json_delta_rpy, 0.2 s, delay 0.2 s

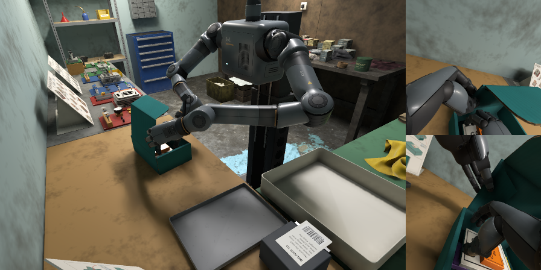R 546 82 71, 31 14 -94, 95 1 32, 52, tips 17 13 124, 27 81 124, 6 82 125, -16 81 121. L 596 110 178, 9 -84 -53, -99 -12 4, 0, tips 17 -36 123, 24 -51 124, 6 -55 124, -14 -58 120. Base. Camera 797 857 597, -42 -76 -50, -86 50 -5

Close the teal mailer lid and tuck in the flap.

{"right": {"position": {"x": 0.0, "y": 0.3, "z": -0.9}}}
